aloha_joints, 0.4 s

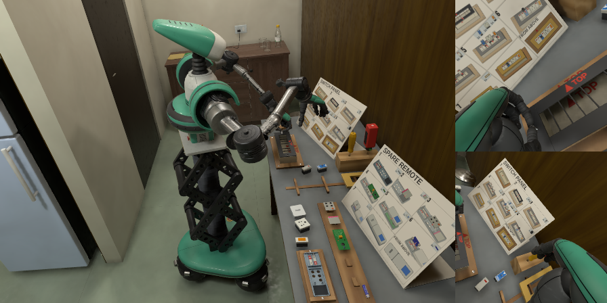R joints 61 86 -44 130 -95 67 -159, 412 -253 323, 1 0 -100, 91 41 1, 96, tips 15 -12 123, 21 106 124, 4 106 125, -13 107 122, -28 104 102. L joints 85 45 -112 113 42 -53 74, 434 93 62, -13 1 -99, -96 25 13, 0, tips 18 -35 106, 19 -54 108, 7 -44 64, -10 -41 58, -22 -41 52. Torso joints 324. Base. Camera -162 -1321 993, 16 81 -56, 96 -26 -10
[1.485, 0.788, -1.960, 1.974, 0.736, -0.930, 1.295, 0.00, 0.018, -0.035, 0.106, 0.019, -0.054, 0.108, 0.007, -0.044, 0.064, -0.010, -0.041, 0.058, -0.022, -0.041, 0.052, 1.071, 1.496, -0.768, 2.268, -1.665, 1.177, -2.771, 1.00, 0.015, -0.012, 0.123, 0.021, 0.106, 0.124, 0.004, 0.106, 0.125, -0.013, 0.107, 0.122, -0.028, 0.104, 0.102, 0.324, 0.000, 0.000, 0.000]

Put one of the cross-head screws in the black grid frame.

[1.473, 0.787, -1.962, 1.967, 0.723, -0.923, 1.300, 0.00, 0.018, -0.038, 0.104, 0.020, -0.050, 0.106, 0.007, -0.044, 0.064, -0.010, -0.042, 0.058, -0.021, -0.040, 0.052, 1.071, 1.495, -0.768, 2.268, -1.665, 1.177, -2.771, 1.00, 0.015, -0.012, 0.123, 0.021, 0.106, 0.124, 0.004, 0.106, 0.125, -0.013, 0.107, 0.122, -0.028, 0.104, 0.102, 0.324, 0.000, 0.000, 0.000]
